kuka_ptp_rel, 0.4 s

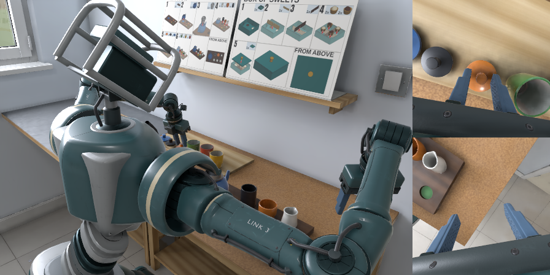R joints 74 94 -51 103 -75 99 -31, 363 -469 187, 19 18 -97, 70 -71 1, 72. L joints 110 57 -120 98 -92 64 47, 529 321 45, 28 2 -96, 10 -99 1, 33. Torso joints 265. Base. Camera -332 -639 631, 67 63 -40, 69 -72 1

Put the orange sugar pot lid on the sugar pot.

L: PTP_REL {A1 -0.04, A2 -0.04, A3 0.01, A4 -0.07, A5 0.03, A6 0.01, A7 0.02}
L: GRIP(20.9)
